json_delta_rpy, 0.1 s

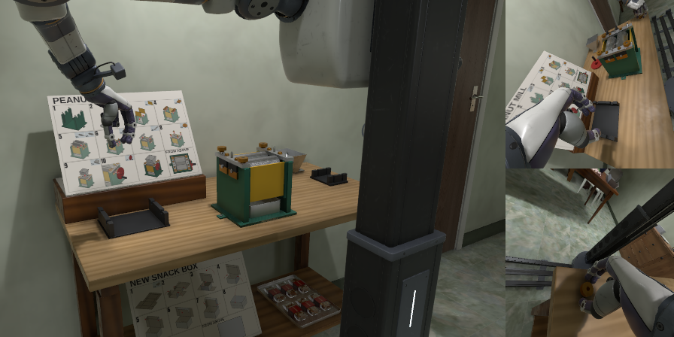R 291 -460 796, 0 0 -100, -86 51 0, 37, tips 15 21 124, 24 73 125, 6 73 125, -10 41 66, -22 39 59. L 408 389 1048, 0 0 -100, -57 82 0, 33, tips 15 -23 125, 24 -71 125, 6 -71 125, -10 -40 66, -21 -39 59. Base. Camera -586 644 1261, 81 -52 -28, -54 -84 1

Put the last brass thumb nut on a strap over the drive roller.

{"right": {"grip": 0.34, "thumb": {"thumb_x": 0.4, "thumb_y": 4.2, "thumb_z": 0.0}, "index": {"index_x": 0.0, "index_y": -2.8, "index_z": 0.0}, "middle": {"middle_x": 0.0, "middle_y": -4.7, "middle_z": 0.0}}}
